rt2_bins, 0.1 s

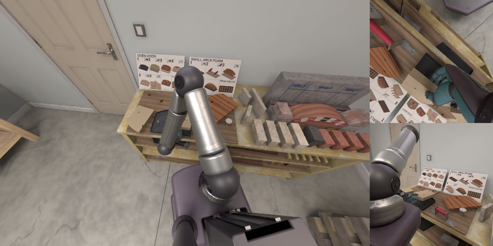R 449 87 889, 93 -36 -3, -7 -11 -99, 19, tips 15 32 124, 20 66 124, 4 65 125, -12 63 121, -27 65 109. Base. Camera 12 141 1585, 55 -11 -83, -20 -98 0

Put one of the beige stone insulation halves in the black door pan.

0 128 128 128 128 128 128 245 128 128 128 128 128 128 128 128 128 128 128 128 128 128 128 128 128 128
